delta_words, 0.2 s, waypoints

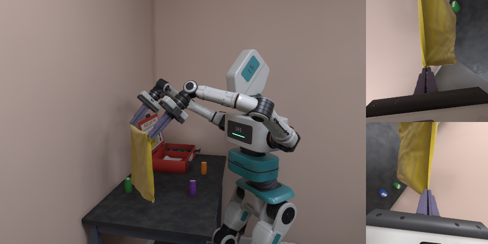R -261 267 1362, -58 73 -36, -69 -68 -26, 2. L -130 267 1086, -65 73 -22, 64 68 36, 3. Base. Camera 669, 0 19 98, 100 0 0

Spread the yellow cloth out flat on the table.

R left 57 down 13 near 28 tipnear 5 cw 3 tipleft 4 open 3 L left 57 down 12 near 27 ccw 3 tipleft 6 open 3 B500500500
